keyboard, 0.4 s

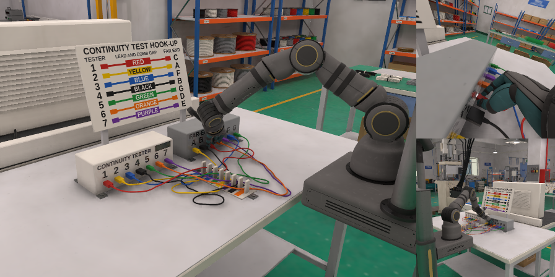R 25 489 1175, -33 87 36, 74 1 67, 0, tips 12 31 104, 13 50 106, 6 38 53. Base. Camera 525, 1 37 93, 100 -3 0

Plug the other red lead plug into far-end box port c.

> w1 x1
